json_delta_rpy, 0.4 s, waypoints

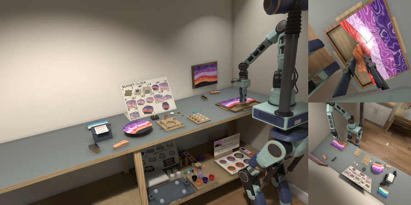R 401 -71 50, -1 0 -100, 97 -24 -1, 30. Base. Camera -758 1149 648, 88 -35 -33, -40 -91 -11

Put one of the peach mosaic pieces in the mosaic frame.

{"arm": {"position": {"x": -0.1, "y": 0.2, "z": 0.1}, "rotation": {"roll": -0.3, "pitch": -0.5, "yaw": -0.2}, "grip": 0.33}, "base": {"forward": 0.0, "left": -0.1, "turn_left": 0.0}}
